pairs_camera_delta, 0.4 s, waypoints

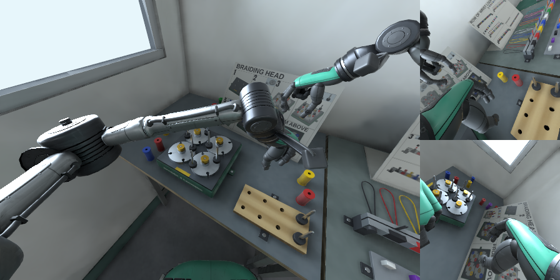R 267 -93 441, 1 71 70, -70 -50 51, 37, tips 15 21 124, 24 73 125, 6 73 125, -10 40 66, -21 39 59. L 175 63 386, 0 71 71, -89 32 -32, 32, tips 15 -23 124, 24 -70 126, 6 -70 125, -10 -40 66, -22 -39 59. Base. Head 1 36. Camera 468, 0 -71 -71

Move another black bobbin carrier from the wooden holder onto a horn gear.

R: position x=+0 y=+0 z=+0 grip=+1 thumb thumb_x=+0 thumb_y=+0 thumb_z=+0 middle middle_x=+0 middle_y=+0 middle_z=+0 ring ring_x=+0 ring_y=+0 ring_z=+0 little little_x=+0 little_y=+0 little_z=+0 | L: position x=+89 y=+98 z=-46 rotation rx=+0.1 ry=+11.7 rz=+11.7 thumb thumb_x=+0 thumb_y=+0 thumb_z=+0 index index_x=+0 index_y=+0 index_z=+0 middle middle_x=+0 middle_y=+0 middle_z=+0 ring ring_x=+0 ring_y=+0 ring_z=+0 little little_x=+0 little_y=+1 little_z=+0 | base forward=+0 left=+0 turn_left=+0.0 | head pan=+0.2 tilt=+0.0
